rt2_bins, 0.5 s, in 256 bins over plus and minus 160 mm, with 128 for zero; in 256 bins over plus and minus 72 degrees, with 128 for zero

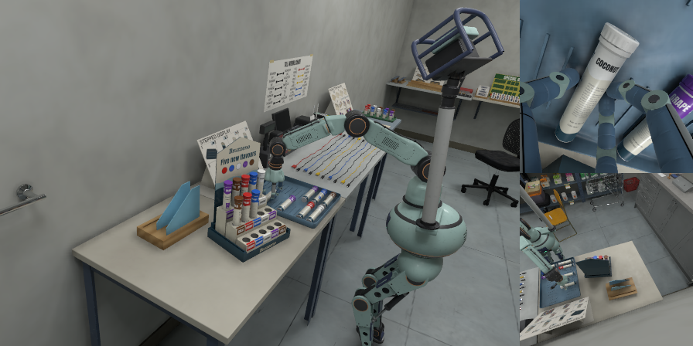R 569 278 26, -1 -2 -100, -100 1 1, 22, tips 0 -40 146, 7 4 147, -8 5 147. Base. Camera -80 1707 853, 41 -81 -41, -86 -49 11

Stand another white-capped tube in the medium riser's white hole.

0 129 128 127 128 128 128 247 128 140 128 128 128 128 128 128 128 128 128 128
